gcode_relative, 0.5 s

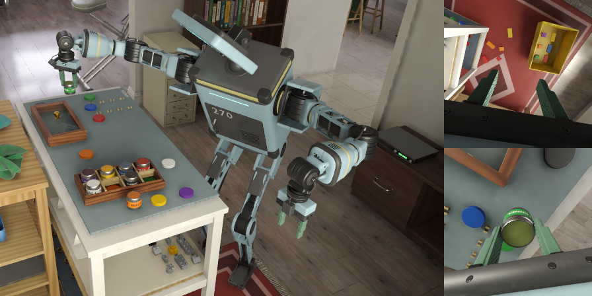R 220 -791 106, -1 1 -100, 23 -97 -1, 49. L 549 434 117, 0 0 -100, 32 95 -1, 62. Base. Camera 1647 701 1072, -76 -37 -53, -48 87 9

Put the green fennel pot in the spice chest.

T1 G91 G1 X44.2 Y99.9 Z21.1 A0.1 B-0.3 C1.3 S44.9
